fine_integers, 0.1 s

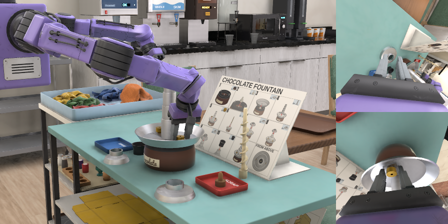R 493 -327 115, 9 40 -91, -97 22 0, 36. L 684 111 229, 9 -53 -84, 15 -83 54, 26. Base. Camera -310 -1543 537, 51 83 -23, 85 -53 0
49336,-32708,11488,-17374,21800,3712,3617,68395,11062,22923,25641,2320,621,2574,0,0,0

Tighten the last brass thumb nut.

49446,-32680,11563,-23989,15553,5298,3617,68424,11101,22893,25635,2317,607,2574,2,0,5
